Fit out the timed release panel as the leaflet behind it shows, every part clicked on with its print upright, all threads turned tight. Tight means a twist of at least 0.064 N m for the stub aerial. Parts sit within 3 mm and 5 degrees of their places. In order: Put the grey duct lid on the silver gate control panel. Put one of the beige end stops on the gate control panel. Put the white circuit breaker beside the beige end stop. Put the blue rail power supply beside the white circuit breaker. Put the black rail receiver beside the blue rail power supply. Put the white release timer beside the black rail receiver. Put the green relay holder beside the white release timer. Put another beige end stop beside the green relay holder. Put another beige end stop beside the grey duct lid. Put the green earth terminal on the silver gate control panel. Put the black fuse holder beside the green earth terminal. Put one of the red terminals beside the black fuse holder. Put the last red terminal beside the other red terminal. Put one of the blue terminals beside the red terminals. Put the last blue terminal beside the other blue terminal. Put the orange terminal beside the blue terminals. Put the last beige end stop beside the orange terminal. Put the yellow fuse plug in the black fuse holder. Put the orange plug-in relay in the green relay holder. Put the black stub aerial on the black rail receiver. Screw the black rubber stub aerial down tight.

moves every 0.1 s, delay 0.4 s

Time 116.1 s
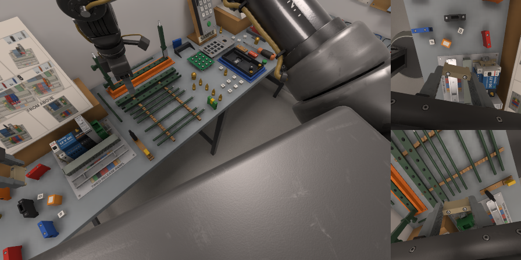C561 R452605352500600500545500411047e511516343 L395606280500600500456500590047e358518236

L501499501 B500500529
B500500522
R501500500500501500500 L501500501 B500500514
R502500501 L501500501 B500500507
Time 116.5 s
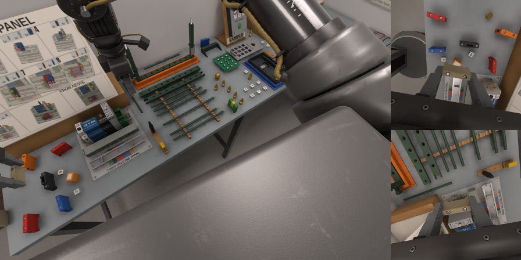C561 R452605352500600501545500411047e511516343 L395606280500600500456500590047e358518236

hold
hold
hold
hold
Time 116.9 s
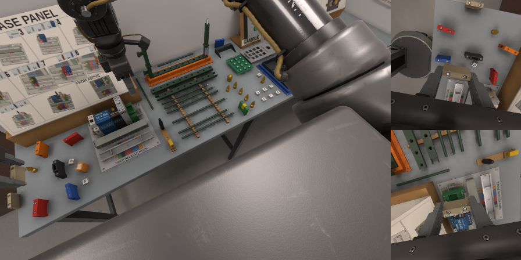C561 R452605352500600501545501411047e511516343 L396606280500600500456500590047e359518236

R497506502500499500500
R494515505500498500500
R492527507500498500500
R491537507500498500500
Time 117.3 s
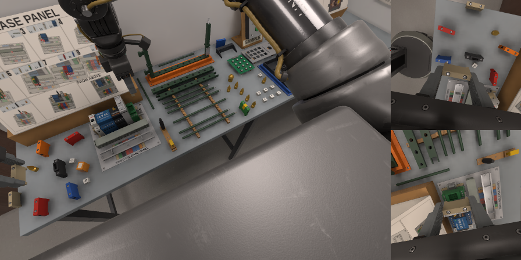C561 R452605352500600500544501410047e511516343 L396606280500600500456500590047e358518236

R493545505500498500500
R496546503501498501500
R497541502
R499534501
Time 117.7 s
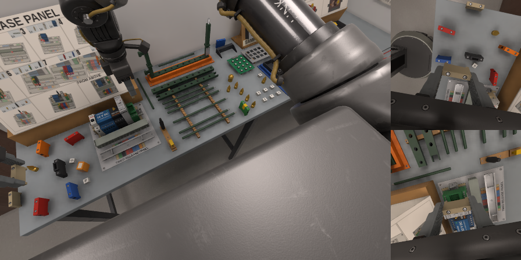C561 R450611354500600500546500411047e508520343 L395606280500600500456500590047e358518236

R500525500
R500517500500499500500
R500508500
R500503500
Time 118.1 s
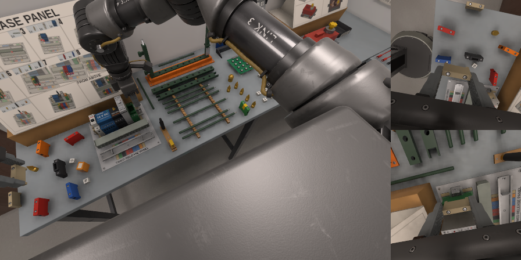C561 R448629356500600500548501413047e504534343 L396606280500600500456500590047e359518236

hold
hold
hold
R498501499
